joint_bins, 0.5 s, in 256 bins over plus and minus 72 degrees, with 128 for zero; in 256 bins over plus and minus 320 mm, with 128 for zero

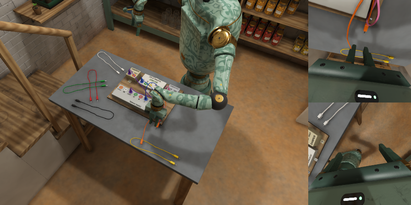R joints 93 76 -92 133 -134 97 -151, 386 -313 198, 21 -1 -98, -1 -100 1, 110. L joints 51 58 -56 99 85 -102 -71, 492 388 85, 19 17 -97, -66 75 0, 23. Torso joints 364. Base. Camera 706 1003 1195, -19 -55 -81, -94 33 0

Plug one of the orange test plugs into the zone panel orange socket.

128 128 128 128 128 128 128 255 127 128 128 123 147 126 127 53 128 128 128 128
